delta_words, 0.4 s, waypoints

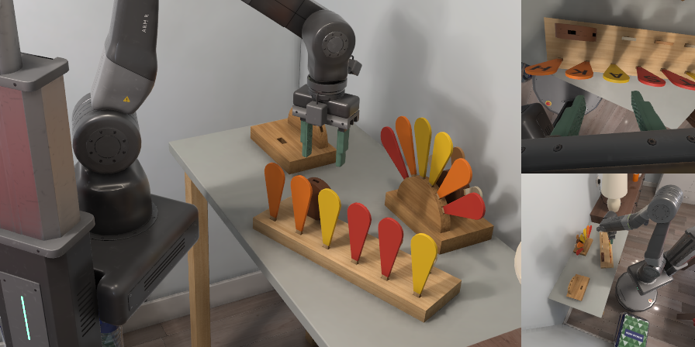R 126 703 1268, 1 100 -2, 85 -2 -53, 59. Base. Camera 934, 1 51 86, 100 -1 0

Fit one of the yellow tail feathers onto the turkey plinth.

R right 14 down 2 near 12 tipaway 1 cw 11 tipleft 1
